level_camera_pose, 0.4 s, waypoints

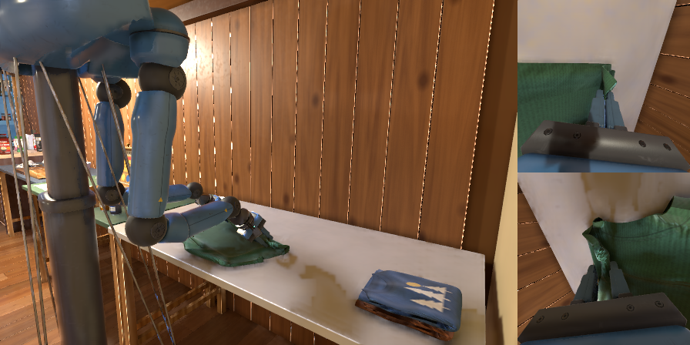R 30 445 1037, 57 71 41, -57 71 -42, 25. L -150 452 1304, 57 70 42, 57 -71 41, 6. Base. Camera 482, 0 17 98, 100 0 0
R507611509557571541443571458025 L463613576557570542557429541006 B500500500

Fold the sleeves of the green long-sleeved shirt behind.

R503607506556572541442569458028 L463613576557570542557429541004
